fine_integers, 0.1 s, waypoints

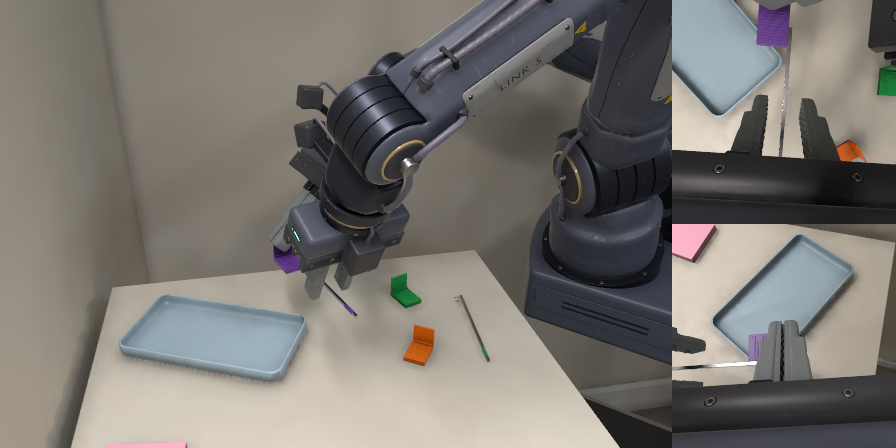R 346 504 113, 31 66 -68, 90 -43 0, 1. L 260 530 97, 39 -19 -90, -44 -90 0, 26. Camera -82 991 471, 52 -72 -47, -82 -58 -2
34577,50446,11311,-21539,-13578,-9342,86,26030,53009,9672,28978,-6640,6521,2645

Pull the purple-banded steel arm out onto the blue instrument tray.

34582,50427,11332,-21538,-13575,-9341,0,26086,52971,9510,29003,-6639,6523,45
